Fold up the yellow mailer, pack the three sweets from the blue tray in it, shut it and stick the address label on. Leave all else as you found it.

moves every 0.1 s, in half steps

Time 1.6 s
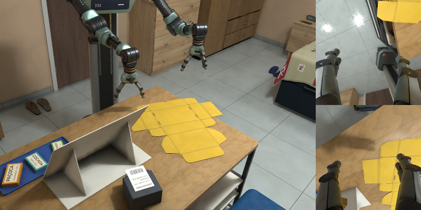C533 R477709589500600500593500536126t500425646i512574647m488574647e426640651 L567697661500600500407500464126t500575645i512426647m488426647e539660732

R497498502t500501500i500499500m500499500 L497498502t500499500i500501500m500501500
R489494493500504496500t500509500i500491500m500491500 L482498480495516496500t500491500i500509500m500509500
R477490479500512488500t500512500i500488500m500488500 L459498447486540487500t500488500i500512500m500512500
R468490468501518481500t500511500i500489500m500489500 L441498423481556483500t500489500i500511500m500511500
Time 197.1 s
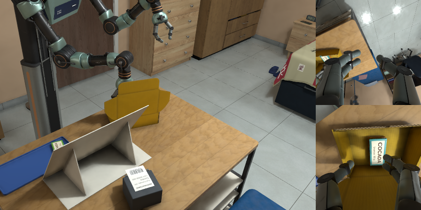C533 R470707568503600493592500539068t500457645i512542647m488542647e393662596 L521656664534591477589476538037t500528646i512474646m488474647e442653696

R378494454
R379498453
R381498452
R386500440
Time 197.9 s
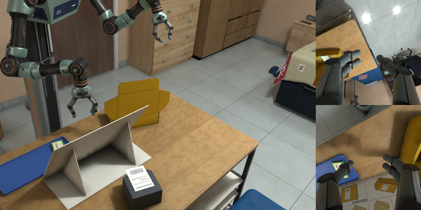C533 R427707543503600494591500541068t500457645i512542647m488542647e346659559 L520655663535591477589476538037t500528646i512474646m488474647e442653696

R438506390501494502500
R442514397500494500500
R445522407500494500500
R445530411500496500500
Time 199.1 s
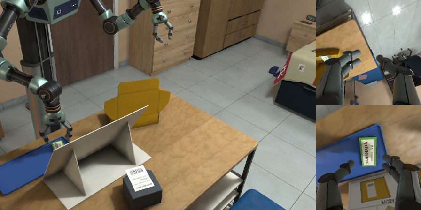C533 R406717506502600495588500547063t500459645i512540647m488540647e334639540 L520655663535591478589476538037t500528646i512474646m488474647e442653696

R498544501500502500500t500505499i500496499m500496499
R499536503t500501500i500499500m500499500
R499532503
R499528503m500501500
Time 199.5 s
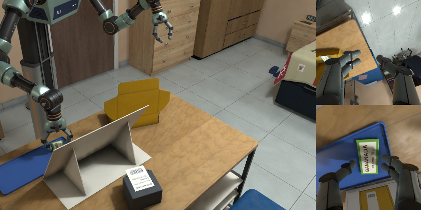C533 R406727506502600496589500546059t500462645i512538647m488538647e337646545 L520655663535591478589476538037t500528646i512474646m488474647e442653696

R499516503t500499500
hold
R497498502
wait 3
Rt500505500i500495500m500495500
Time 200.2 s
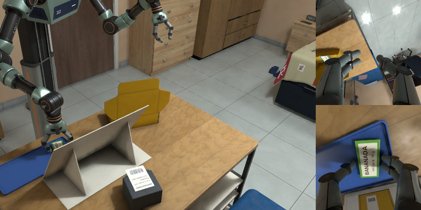C533 R406729506502600495589500546061t500461645i512539647m488538647e338647546 L520655663535591478589476538037t500528646i512474646m488474647e442653696

hold
Rt500505500i500495500m500495500
Rt500505500i500495500m500495500
Rt500505500i500495500m500495500
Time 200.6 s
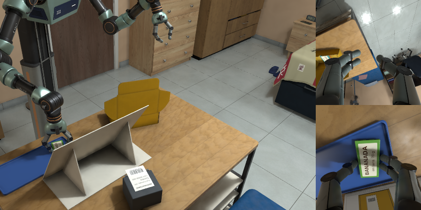C533 R406729506502600495589500546051t500466645i512535647m488533647e338647546 L520655663535591478589476538037t500528646i512474646m488474647e442653696

Rt500505500i500495500m500495500
Rt500499500i500495500m500500499
Rt500501500i500499500m500499500
Rt500506499i500496499m500495499
Rt500512498i500493499m500492499
Rt500514497i500491498m500490498
hold
Ri500490498m500489498
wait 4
R499498503
R500496504
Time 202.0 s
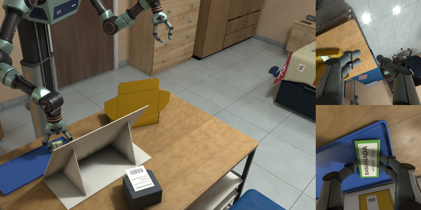C533 R406729506502600495589500546045t500469646i512531646m488531646e338647546 L520655663535591478589476538037t500528646i512474646m488474647e442653696

hold
hold
hold
R498482501t500514496i500489498m500488498
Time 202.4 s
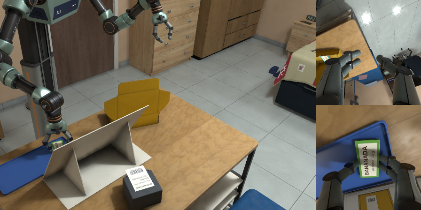C533 R406729506502600495589500546045t500469646i512531646m488531646e338647546 L520655663535591478589476538037t500528646i512474646m488474647e442653696

R499462503t500515496
R499442507
R505428518
R522426547500502500500
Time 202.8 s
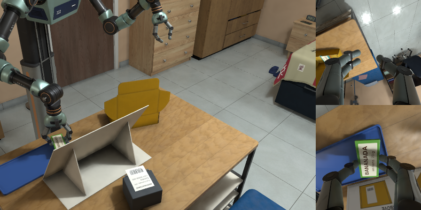C533 R407718507502600495589500546045t500469645i512531646m488531647e334640541 L520655663535591478589476538037t500528646i512474646m488474647e442653696

R537432578500504500500
R544446594500504500500
R548458601499504498500
R552474604499506498500
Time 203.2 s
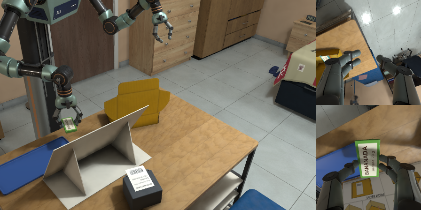C533 R416707526503600494590500544045t500469645i512531646m488531647e336645545 L521655663535591478589476538037t500528646i512474646m488474647e442653696

R553484606500506500500
R553490606500504500500
R558494603500504500500
R567496591500504500500
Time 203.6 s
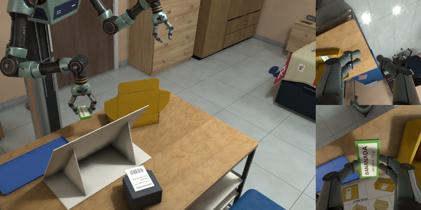C533 R428705547503600494592500540045t500469645i512531646m488531647e351664567 L520655663535591478589476538037t500528646i512474646m488474647e442653696

R577498576
R585502557
R590504541
R591504536
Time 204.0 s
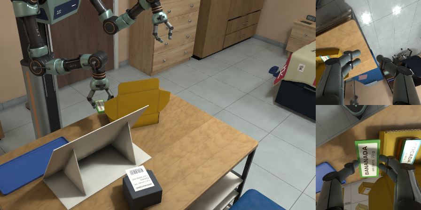C533 R447705560502600494592500539045t500469645i512531646m488531647e373669587 L521655663535591478589476538037t500528646i512474646m488474647e442653696

R591504536
R594504536
R590502537
R592502537
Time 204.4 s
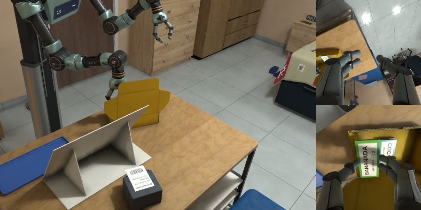C533 R468707568502600494592501539045t500469645i512531646m488531647e392663595 L521655663535591478589476538037t500528646i512474646m488474647e442653696

R583504533
R553500521
hold
hold
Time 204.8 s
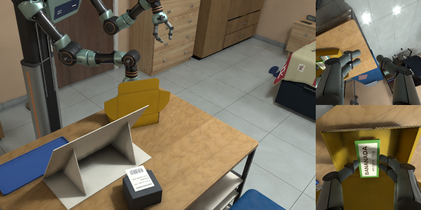C533 R480707573502600494592501539045t500469645i512531646m488531647e402657597 L521656663534591477589476538037t500528646i512474646m488474647e442653696

hold
R496498500499500498500
hold
R502516499
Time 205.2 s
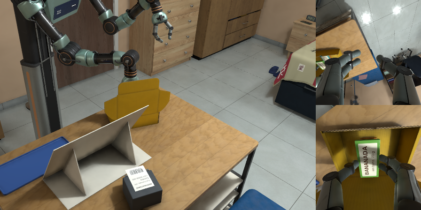C533 R480707573503600494592500539045t500469645i512531646m488531647e402658598 L520655663535591477589476538037t500528646i512474646m488474647e442653696

R506544494
R505558493
R502548495
R501534497
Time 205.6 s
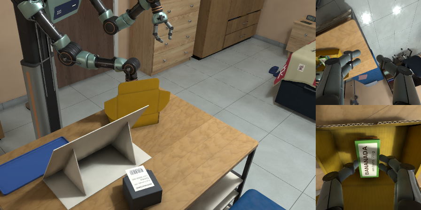C533 R481718571502600494592500539045t500469645i512531646m488531647e402657596 L521655663535591477589476538037t500528646i512474646m488474647e442653696

R500522500
R498512501
R497504502
hold
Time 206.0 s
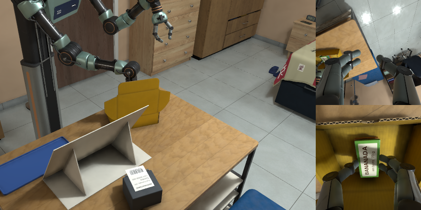C533 R482721571503600493592500539045t500469645i512531646m488531647e403657595 L520655663535591477589476538037t500528646i512474646m488474647e442653696

hold
R497500499t500511497i500491498m500490498
Rt500504500i500497500m500497500
R498498501t500499500i500501500m500501500
R497492502t500498500i500502500m500502500 L497500499
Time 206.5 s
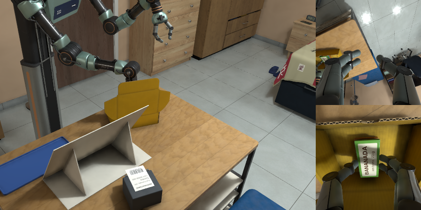C533 R482721571503600493592500539048t500468646i512532647m488532647e403657595 L521655663535591477589476538037t500528646i512474646m488474647e442653696

R494474501t500497500i500504500m500503500 L501512497
R492450502t500496500i500504500m500504500 L503530494
R487430505500496500500t500494500i500504500m500504500 L506548490
R480422505497488499500t500496500 L508560486
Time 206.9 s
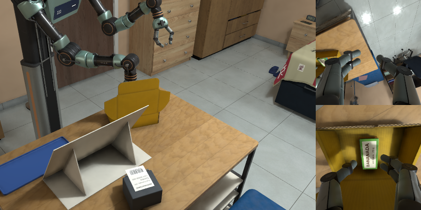C533 R480710572504600493591499542056t500463646i512536647m488536647e401658597 L522664661534591478589476538037t500528646i512474646m488474647e440655696

R469434497492470498500 L508558486
R457452490488452495500 L507550489
R451466486486444496500 L505536493
R451472486485444494500 L502522495
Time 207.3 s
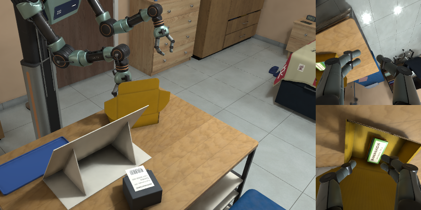C533 R471700570511599487571501571058t500462646i512537647m488537647e393663601 L524674659534591477589476538037t500528646i512474646m488474647e437657695

R453474485487444493500 L502516495500502500500
R454474484485444494500 L502516496
R453474485485444494500 L502516496
R452474484485444494500 L501516497
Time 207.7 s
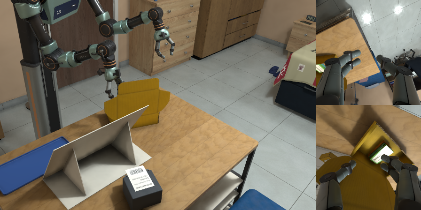C533 R462694566522596484536507593058t500462646i512537647m488537647e381668601 L525678658534591477590476537037t500528646i512474646m488474647e436657695

R453474485487444493500 L501514497
R452474484487444493500 L500516496
R453474483485444494500 L502518495
R453474483485444494500 L502518496
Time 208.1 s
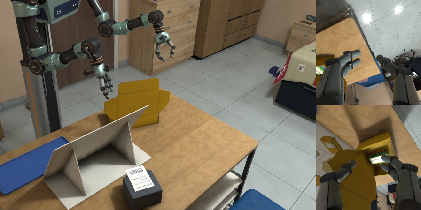C533 R452689563533593485496517598058t500462646i512537647m488537647e366671593 L526682657534591477590476537037t500528646i512474646m488474647e436657695

R454476484488444495500 L501516497
R455476486488448495500 L501516497
R472484491493466495500
hold
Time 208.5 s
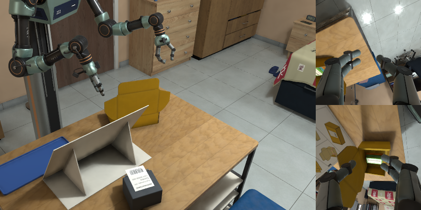C533 R445685560540591490467525591058t500462646i512537647m488537647e351668576 L526685656534591477590476537037t500528646i512474646m488474647e435658695

R499498503
hold
L499500503
hold
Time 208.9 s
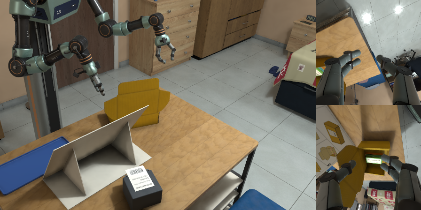C533 R445685561540591490467525591058t500462646i512537647m488537647e351667576 L526685657534591477590476537037t500528646i512474646m488474647e435658695

R496498500
R495498498
hold
L499498503
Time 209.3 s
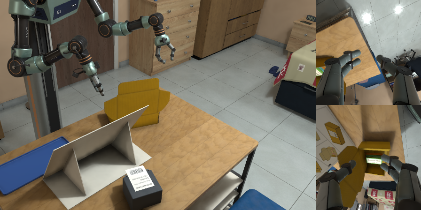C533 R445685560540591490467525591058t500462646i512537647m488537647e350667575 L526685656534591477590476537037t500528646i512474646m488474647e435658695

hold
R499498503
B500502497
B501507489
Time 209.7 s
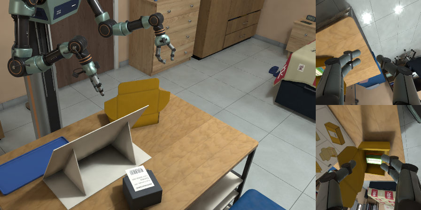C533 R445685560540591490467524591058t500462646i512537647m488537647e350667575 L526685656534591477590476537037t500528646i512474646m488474647e435658695

B502515478
B504523466
B505530456
B507536446
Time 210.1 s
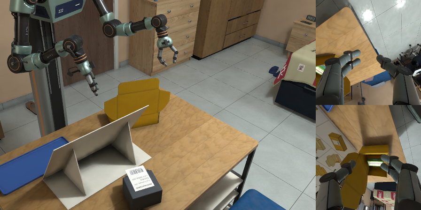C533 R438685561539591486478524594058t500462646i512537647m488537647e347667585 L530685647531591473593476526037t500528646i512474646m488474647e443658695

B508541438
B510546429
B510548426
B511551422
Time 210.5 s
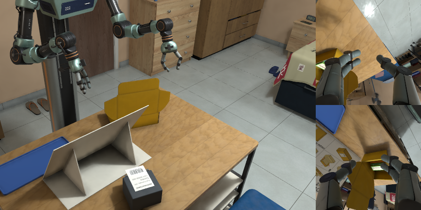C533 R425685563535591478499524597058t500462646i512537647m488537647e341667605 L533685627525591467597476506037t500528646i512474646m488474647e458657694

L500498504499500498500 B510551423
L500498504 B510550424
B510548427
B509545432
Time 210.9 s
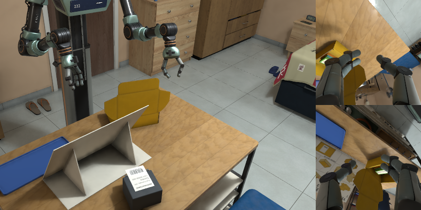C533 R413685570529591470521525595058t500462646i512537647m488537647e340667629 L533685608517591462596475484037t500528646i512474646m488474647e474658689

B508542437
B507535445
B506529455
B504523465
